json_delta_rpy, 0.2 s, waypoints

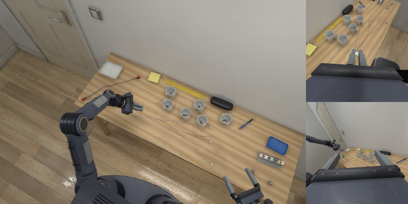R 298 -428 404, 79 61 -7, 57 -78 -26, 110. L 557 121 227, 22 -70 -68, -96 -29 0, 9. Camera 60 -153 1502, 39 15 -91, 29 -96 -4

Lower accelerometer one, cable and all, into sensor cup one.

{"right": {"position": {"x": 0.1, "y": 0.1, "z": 0.0}, "rotation": {"roll": -0.1, "pitch": 0.0, "yaw": 0.0}}, "left": {"position": {"x": 0.7, "y": 3.8, "z": 48.9}, "rotation": {"roll": -2.3, "pitch": -0.8, "yaw": 2.0}, "grip": 0.06}}
